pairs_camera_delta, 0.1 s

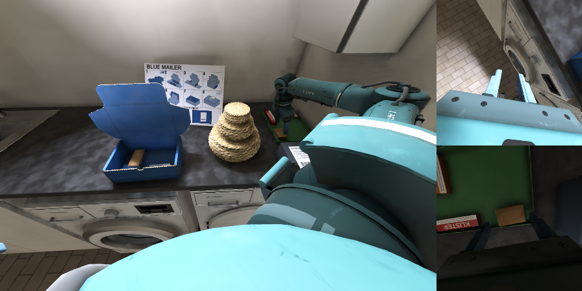R 302 -95 698, 23 67 70, 14 69 -71, 82. L -464 222 283, -32 45 83, 66 -53 54, 33. Base. Head -43 44. Camera 481, 0 -72 -69

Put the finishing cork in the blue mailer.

R: position x=-2 y=+17 z=+18 rotation rx=-0.1 ry=+0.0 rz=-0.1 | L: position x=+0 y=+0 z=+0 | base forward=+0 left=+0 turn_left=+0.0
